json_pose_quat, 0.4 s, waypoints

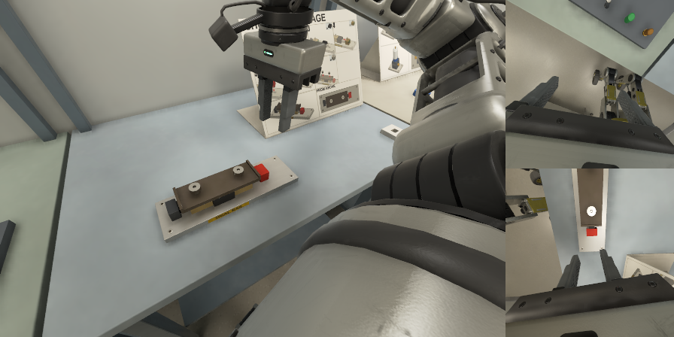R 293 -299 163, 1 0 -100, 100 -5 1, 38. L 270 330 155, 1 1 -100, 0 -100 -1, 110. Base. Head -44 45. Camera 98 -57 345, 51 -49 -71, -69 -72 0
{"right": {"position": [0.293, -0.299, 0.163], "rotation": [0.001, 0.726, 0.688, 0.003], "gripper": 0.038}, "left": {"position": [0.270, 0.330, 0.155], "rotation": [0.004, -1.000, 0.000, -0.003], "gripper": 0.110}, "base": [0.000, 0.000, 0.000], "head": [-0.768, 0.784]}

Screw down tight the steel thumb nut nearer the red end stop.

{"right": {"position": [0.278, -0.340, 0.181], "rotation": [0.002, 0.726, 0.688, 0.000]}, "left": {"position": [0.271, 0.330, 0.155]}, "head": [-0.766, 0.783]}
